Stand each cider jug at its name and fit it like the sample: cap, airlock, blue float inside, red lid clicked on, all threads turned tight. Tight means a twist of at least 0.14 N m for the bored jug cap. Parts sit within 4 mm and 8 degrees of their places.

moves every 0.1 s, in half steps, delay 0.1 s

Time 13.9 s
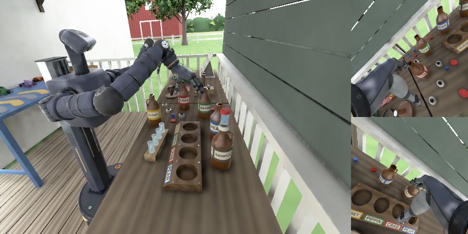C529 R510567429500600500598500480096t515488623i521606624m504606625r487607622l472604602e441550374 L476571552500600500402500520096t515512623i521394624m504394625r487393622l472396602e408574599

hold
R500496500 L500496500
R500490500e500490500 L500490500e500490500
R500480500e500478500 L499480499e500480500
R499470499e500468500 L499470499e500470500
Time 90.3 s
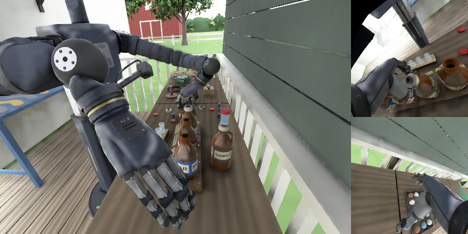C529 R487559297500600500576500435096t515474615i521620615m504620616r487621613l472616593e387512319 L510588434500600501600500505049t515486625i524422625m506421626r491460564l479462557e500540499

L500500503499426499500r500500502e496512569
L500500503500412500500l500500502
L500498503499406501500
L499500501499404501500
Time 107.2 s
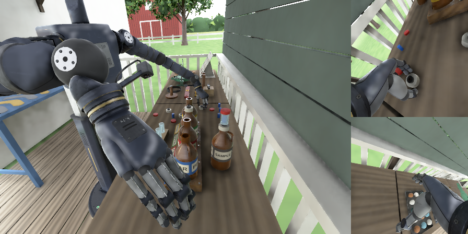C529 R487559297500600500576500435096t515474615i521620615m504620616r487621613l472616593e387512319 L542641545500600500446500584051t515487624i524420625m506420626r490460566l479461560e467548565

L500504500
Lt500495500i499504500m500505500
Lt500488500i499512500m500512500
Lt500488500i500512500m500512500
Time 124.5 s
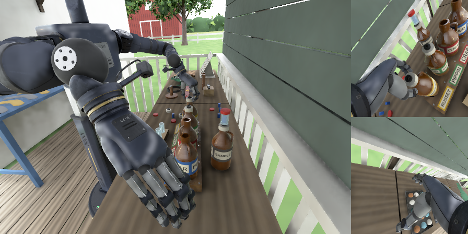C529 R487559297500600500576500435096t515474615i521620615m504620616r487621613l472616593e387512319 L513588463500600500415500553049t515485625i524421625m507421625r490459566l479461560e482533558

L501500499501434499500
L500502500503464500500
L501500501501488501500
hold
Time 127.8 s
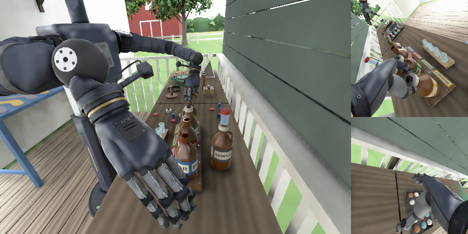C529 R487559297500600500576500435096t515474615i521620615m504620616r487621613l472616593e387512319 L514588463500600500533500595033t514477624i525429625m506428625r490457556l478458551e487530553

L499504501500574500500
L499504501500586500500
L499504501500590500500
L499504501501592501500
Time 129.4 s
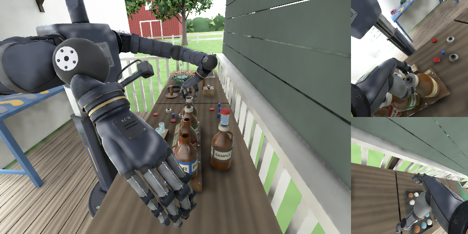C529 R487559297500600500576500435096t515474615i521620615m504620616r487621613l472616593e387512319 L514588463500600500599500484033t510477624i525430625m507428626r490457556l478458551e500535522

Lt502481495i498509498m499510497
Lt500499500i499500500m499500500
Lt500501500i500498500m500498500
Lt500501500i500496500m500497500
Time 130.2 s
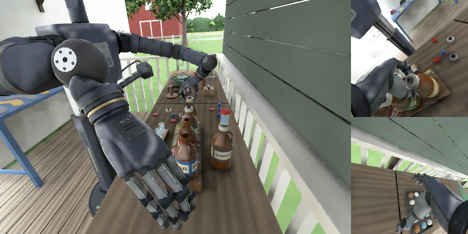C529 R487559297500600500576500435096t515474615i521620615m504620616r487621613l472616593e387512319 L514588463500600500599500483044t511483624i525424625m507423626r490458556l478458551e500533522

Lt503499501i499500500r500501504l500501503
Lr500500503l500499504
L500488500t501499500i500499500m500499500r500500502l501501504
L500468500r500500502l501501504e507472502
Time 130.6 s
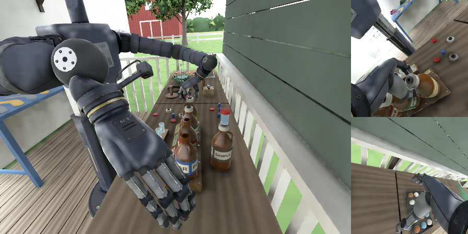C529 R487559297500600500576500435096t515474615i521620615m504620616r487621613l472616593e387512319 L514588463500600500599500483049t514486625i524422625m507421626r490460562l478460556e500533522

L496458517500490500500r500500502e503464524
L491464544500470500500r500500502e487476563
L484488569500454500500t500501500i500499500m500499500r500500502e469490596
L481518588499442501500
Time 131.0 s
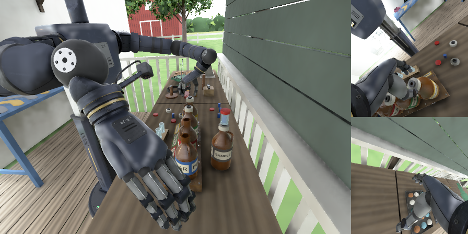C529 R487559297500600500576500435096t515474615i521620615m504620616r487621613l472616593e387511319 L513581467501600500600499494049t515485624i524421625m507420626r490460565l479461559e500528529

L481544594499436501500
L481558594500436500500
L479568593500436500500
L481576591500436500500
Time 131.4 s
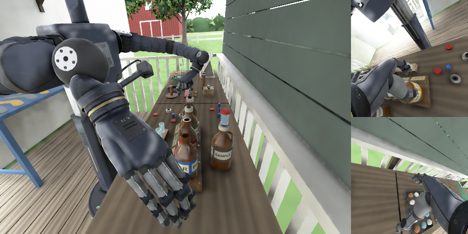C529 R487559298500600500576500435096t515474615i521620615m504620616r487621613l472616593e387511319 L509589487501600500592499540051t515486624i524420625m507420626r490460566l479461560e487528554

L482584587500440500500
L482594581500444500500
L484600572500452500500
L489604559500460500500
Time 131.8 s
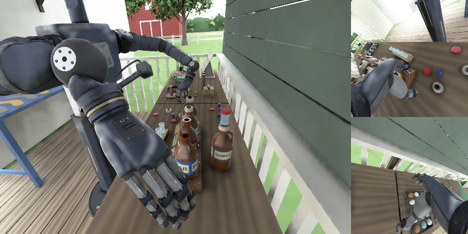C529 R487559297500600500576500435096t515474615i521620615m504620616r487621613l472616593e387511319 L504608506500600500564500577051t515486624i524420625m507420626r490460566l479461560e471526570

L493596539499472499500e494518500
L496576520500486497500e507520490
L500548508
L500520503500498500500
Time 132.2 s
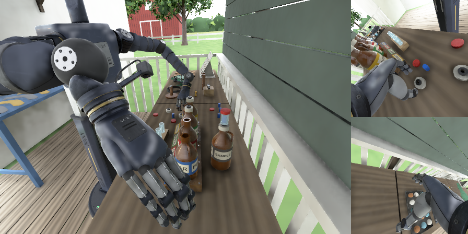C529 R487559297500600500576500435096t515474615i521620615m504620616r487621613l472616593e387511319 L503629516500600500545500589051t515486624i524420625m507420626r490460566l479461560e469529571

L499504499
hold
L500500500
L500500500
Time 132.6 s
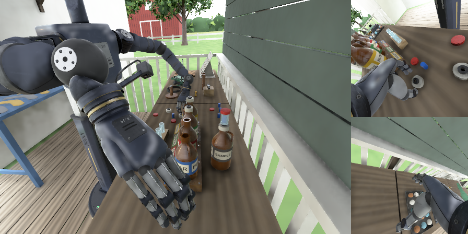C529 R487559297500600500576500435096t515474615i521620615m504620616r487621613l472616593e387512319 L503631516500600500545500590051t515486624i524420625m507420626r490460566l479461560e469531570

hold
L499506499
L499518499
L497530500
L497536500
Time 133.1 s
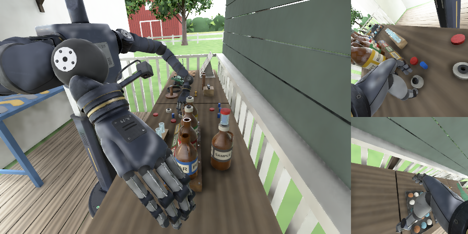C529 R487559297500600500576500435096t515474615i521620615m504620616r487621613l472616593e387512319 L502633516500600500545500589051t515486624i524420625m507420626r490460566l479461560e470532570

L499536499
L500528500
L499518499
hold
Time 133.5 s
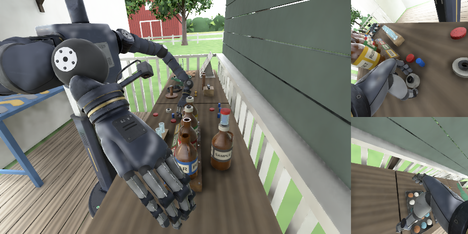C529 R487559297500600500576500435096t515474615i521620615m504620616r487621613l472616593e387512319 L502641516500600500545500589051t515486624i524420625m507420626r490460566l479461560e471537567

hold
Lt500496500i500504500m500505500
Lt500488500i500512500m500513500
Lt500488500i500512500
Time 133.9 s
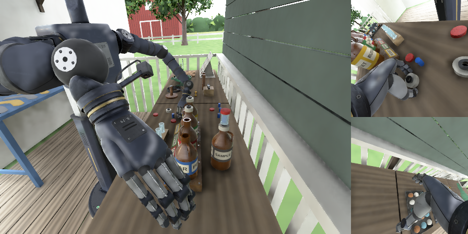C529 R487559297500600500576500435096t515474615i521620615m504620616r487621613l472616593e387512319 L502641516500600500545500589047t515484624i524422625m507422626r490460566l479461560e471537567

Lt500498500i500501500m500501499
Lt501491498i499501499m499502498r500500499l500500499
Lt502481495i499506498m499506497r500500497l500500497
Lt502478494i499510498m499510497l501500497
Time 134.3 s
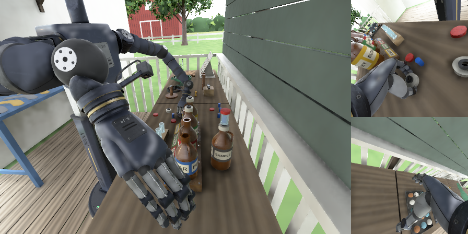C529 R487559297500600500576500435096t515474615i521620615m504620616r487621613l472616593e387512319 L502641516500600500545499589036t515478624i524427625m506427625r490460565l479461559e471537567

Lt501481495i499511498m500511497r500500497
Lt501480494i498513497m500513496r500500497l501499497
Lt501480495
Lr500500497l500500498
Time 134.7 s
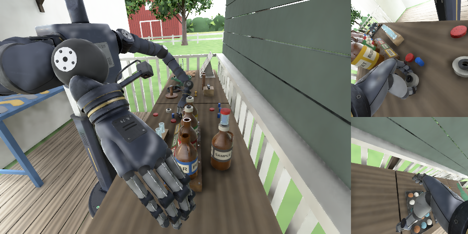C529 R487559297500600500576500435096t515474615i521620615m504620616r487621613l472616593e387512319 L502641516500600500545499589034t515477624i524427625m506428625r490460561l479461555e471537567

L500496500t501478495i499512498m500511497r500499497l500500498
L500474500
L500448500
L500420494500498500500t502478494r499499498l500499498
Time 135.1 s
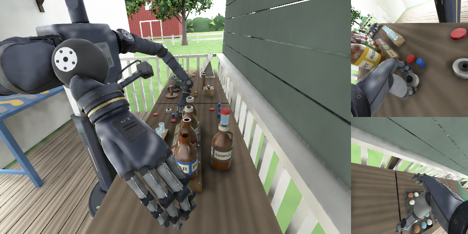C529 R487559297500600500576500435096t515474615i521620615m504620616r487621613l472616593e387512319 L502638516500600500545500589034t515478624i524428625m506429625r491459558l479460553e471536568

L501398486500496500500
L501390475500492500500
L500392465500488500500r500498499l500499499
L502396452499484501500
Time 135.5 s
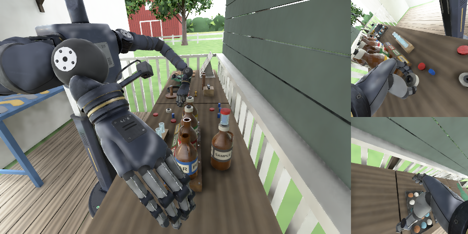C529 R487559297500600500576500435096t515474615i521620615m504620616r487621613l472616593e387512319 L502615511501600501540499591034t515478624i524428625m506429625r490459556l478459551e466525574

L502400441499480501500
L500408429500476500500
L500416421500472500500
L502426411499470501500
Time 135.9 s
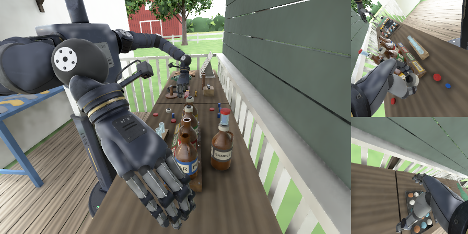C529 R487559297500600500576500435096t515474615i521620615m504620616r487621613l472616593e387512319 L502594498501600501525499597034t515478624i524428625m506429625r490457556l478458551e463519576

L503434405499468501500e535506476
L503440400500466503500e545508469
L504448395499464501500e554514458
L502456392500462500500e563518445
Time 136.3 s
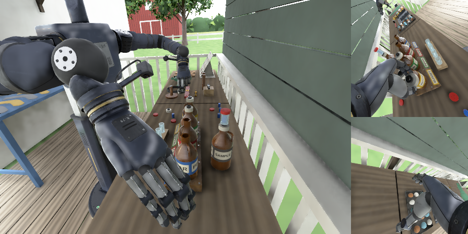C529 R487559297500600500576500435096t515474615i521620615m504620616r487621613l472616593e387511319 L503580476500600501501499600034t515478624i524428625m506429625r490457556l478458551e470520572

L502460390500462500500
L503468388499462501500
L503474385497460500500
L503480385499460499500
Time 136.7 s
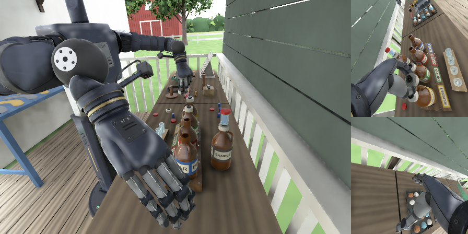C529 R487559297500600500576500435096t515474615i521620615m504620616r487621613l472616593e387511319 L504572451500600501473499596034t515478624i524428625m506429625r490457556l478458551e486525556

L503484385500460500500
L502492384500458500500e552516368
L502500384500460500500e540512363
L505508387499462499500e525512365
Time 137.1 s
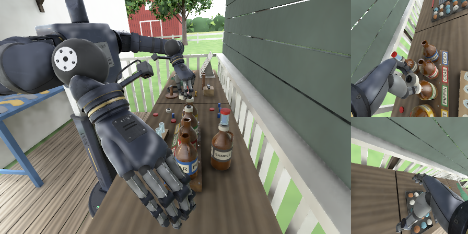C529 R487559297500600500576500435096t515474615i521620615m504620616r487621613l472616593e387511319 L504569425500600501445499583034t515478624i524428625m506429625r490457556l478458551e499529530

L503518397499464499500e511516376
L500524424500472500500e501516407
L501528453500482500500
L502522482
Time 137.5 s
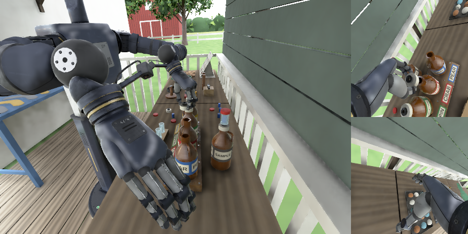C529 R487559297500600500576500435096t515474615i521620615m504620616r487621613l472616593e387511319 L505573405500600501427500568034t515478624i524428625m506429625r490457556l478458551e502532503

hold
L500504503
hold
hold
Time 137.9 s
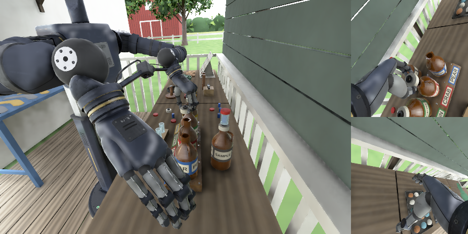C529 R487559297500600500576500435096t515474615i521620615m504620616r487621613l472616593e387512319 L505575404500600500426500567034t515478624i524428625m506429625r490457556l478458551e502534500

hold
L501508501t502474492i498514496m500513496
L503520503t503464487i497519495m500518494
L504530502t504463485i497520494m500518493
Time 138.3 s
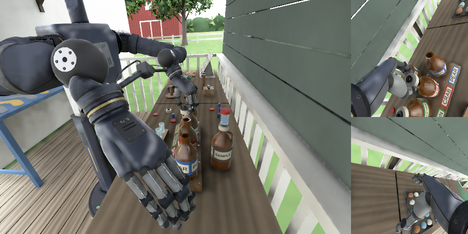C529 R487559297500600500576500435096t515474615i521620615m504620616r487621613l472616593e387512319 L505576404500600500426500567034t514478624i524428625m506429625r490457556l478458551e502534500

L506532500t504461485i497521494m499520493
L503530500
L501524501500496500500
L500516500500476500500
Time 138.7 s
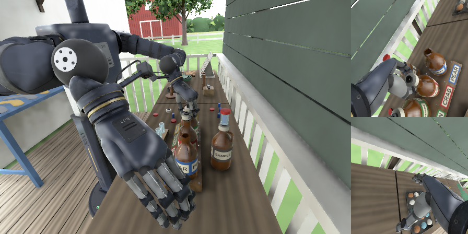C529 R487559297500600500576500435096t515474615i521620615m504620616r487621613l472616593e387512319 L506583404500600500425500567033t514477624i523428625m505429625r490457556l478458551e501538501

L497510500500454500500
L499506499499434499500e489514447
L499506499500418500500t504462485m501519493
L500506500500412500500
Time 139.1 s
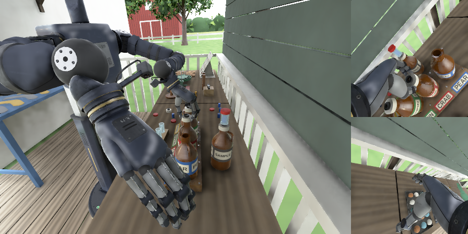C529 R487559297500600500576500435096t515474615i521620615m504620616r487621613l472616593e387512319 L506585404500600500405500532033t514477624i523428625m505429626r490457556l478458551e499541494

L499504499500416500500e476508424
L497504500501436499500t504463486i498520494e487486441
L497504500501464499500e499474466
L500504500501508501500e513470502
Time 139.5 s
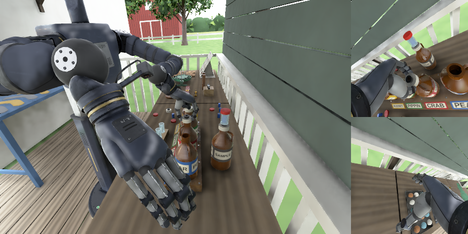C529 R487559297500600500576500435096t515474615i521620615m504620616r487621613l472616593e387511319 L506586404501600500402501478033t514477624i523428625m507429626r490457556l478458551e495543479

L500502500501548501500e522474539
L499502501500580500500t504465487m499518493
L499502501500598500500
L500502500501604501500
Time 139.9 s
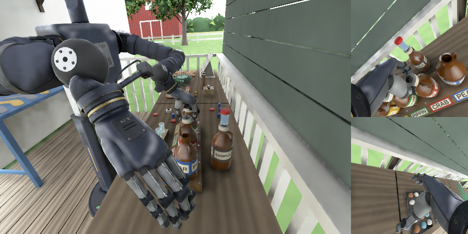C529 R487559297500600500576500435096t515474615i521620615m504620616r487621613l472616593e387512319 L506587404501600500402501520033t514477624i524428625m506429626r490457556l478458551e499537486

L499502499501604501500
L497502500499600501500
L497502500499594501500t505464486m500519493
L500502500499586501500
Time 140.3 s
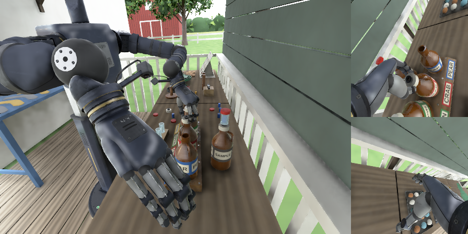C529 R487559297500600500576500435096t515474615i521620615m504620616r487621613l472616593e387512319 L506587404500600501444500583033t514477624i523429625m506429626r490457556l478458551e502533503

L500502500499578501500
L499502499500574500500
L499500499500572500500
L499500499500572500500t505463486
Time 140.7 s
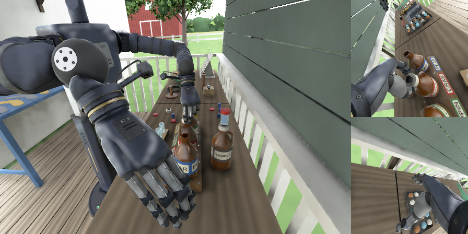C529 R487559297500600500576500435096t515474615i521620615m504620616r487621613l472616593e387512319 L507587404500600500500500600033t514478624i523429625m506429626r490457556l478458551e503529507

L499500499500574500500
L499502499500582500500e497506446
L499502499500588500500
L499502499500594500500
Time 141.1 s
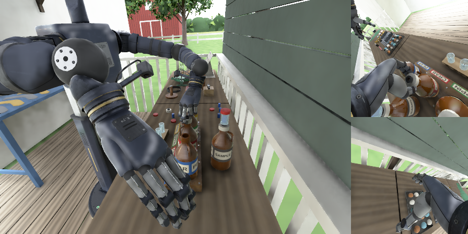C529 R487559297500600500576500435096t515474615i521620615m504620616r487621613l472616593e387511319 L507587404500600500556500583033t515478624i523429625m506429626r490457556l478458551e502531500

L497502497500602500500
L496502498501606499500
L496502498501606499500e459474369
L496502498501596499500
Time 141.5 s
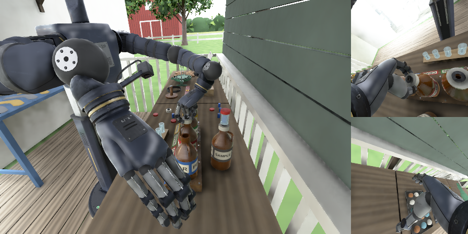C529 R487559297500600500576500435096t515474615i521620615m504620616r487621613l472616593e387511319 L507587404500600499598500521033t516478624i523429625m506430626r490457556l478458551e498531478

L497500500501578499500t502463486m500517494
L497500500501550499500
L499500501501522499500
hold
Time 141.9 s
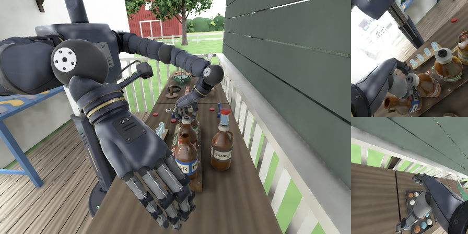C529 R487559297500600500576500435096t515474615i521620615m504620616r487621613l472616593e387512319 L506587404500600499596500473033t516478624i524429625m507430626r490457556l478458551e489527458

hold
Lt500465487i498518495m499516494
L499500499t500482496i499509498m500508497
Lt501500500i499500500m501500500
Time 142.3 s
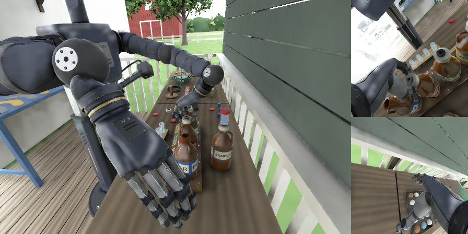C529 R487559297500600500576500435096t515474615i521620615m504620616r487621613l472616593e387512319 L506587404500600499596500472033t515478624i524429625m506430626r490457556l478458551e488527457

Lt501502500i500498500m500498500
Lt500502500i500497500m500497500
Lt499502500i500496500m500496500
Lt499506500i500493500m500493500r500501502l500501502
